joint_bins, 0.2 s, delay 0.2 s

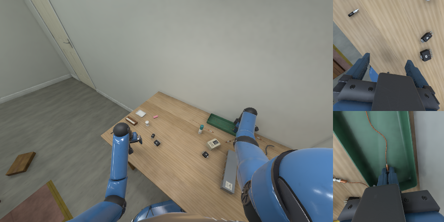R joints 46 47 41 -1 -83 -83, 515 -671 18, 6 -8 -100, 59 -80 10, 7. L joints -11 13 113 0 -113 11, 514 130 97, 21 -4 -98, 0 -100 4, 94. Torso joints 642. Base. Camera 110 -16 770, 69 -14 -71, -19 -98 0

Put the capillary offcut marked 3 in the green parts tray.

128 130 125 127 128 129 67 128 128 128 128 128 128 255 128 128 128 128
